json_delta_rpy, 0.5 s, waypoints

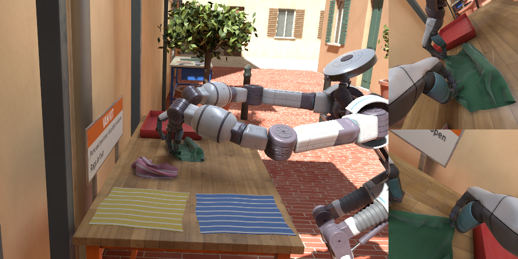R 1036 -43 899, 4 -1 -100, 100 -7 4, 0, tips 21 53 151, 29 70 154, 6 65 152. L 979 144 889, 1 -3 -100, -33 94 -3, 0, tips 22 -52 151, 31 -69 154, 6 -66 152. Base. Camera 881 1900 1459, 0 -97 -26, -100 -2 4

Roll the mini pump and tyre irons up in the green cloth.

{"right": {"position": {"x": -24.2, "y": -8.9, "z": 33.1}, "rotation": {"roll": 0.3, "pitch": 0.1, "yaw": 8.0}, "thumb": {"thumb_x": 3.4, "thumb_y": 18.9, "thumb_z": -8.0}, "index": {"index_x": 0.0, "index_y": -17.0, "index_z": -7.1}, "middle": {"middle_x": 0.7, "middle_y": -3.2, "middle_z": -1.4}}, "left": {"position": {"x": -19.7, "y": -2.0, "z": 34.3}, "rotation": {"roll": 0.0, "pitch": 0.0, "yaw": -1.9}, "thumb": {"thumb_x": 1.7, "thumb_y": -18.9, "thumb_z": -8.1}, "index": {"index_x": -1.2, "index_y": 15.5, "index_z": -6.3}, "middle": {"middle_x": 0.3, "middle_y": 3.5, "middle_z": -1.8}}, "base": {"forward": 0.1, "left": 0.0, "turn_left": 0.0}}
